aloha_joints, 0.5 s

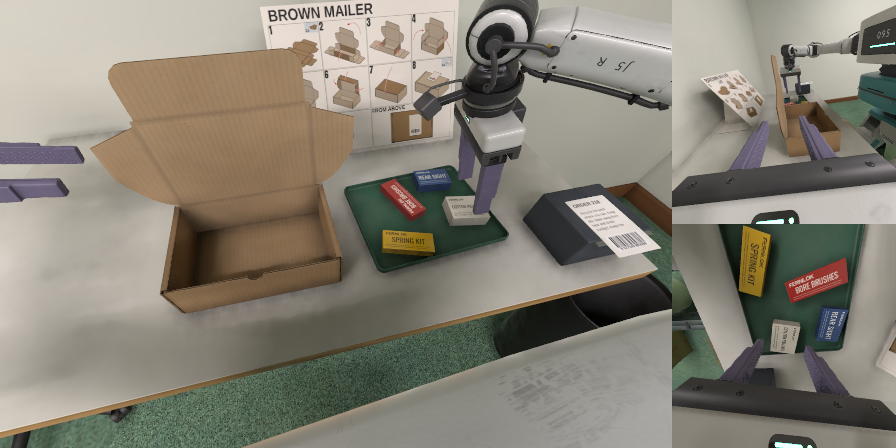R joints 93 60 -89 108 -95 106 -30, 423 -357 875, -6 -24 -97, 97 -24 0, 76. L joints 60 51 -46 56 -36 97 -85, 521 253 982, -5 -98 -17, -100 5 0, 56. Torso joints 274. Base. Head -16 52. Camera 142 -21 1236, 59 -17 -79, -27 -96 0
[1.048, 0.888, -0.797, 0.986, -0.628, 1.690, -1.490, 0.44, 1.626, 1.051, -1.553, 1.876, -1.651, 1.849, -0.522, 0.59, 0.274, 0.000, 0.000, 0.000, -0.278, 0.906]

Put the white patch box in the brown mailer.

[1.047, 0.889, -0.797, 0.986, -0.628, 1.690, -1.490, 0.44, 1.548, 1.064, -1.585, 1.881, -1.720, 1.764, -0.531, 0.59, 0.273, 0.000, 0.000, 0.000, -0.279, 0.906]
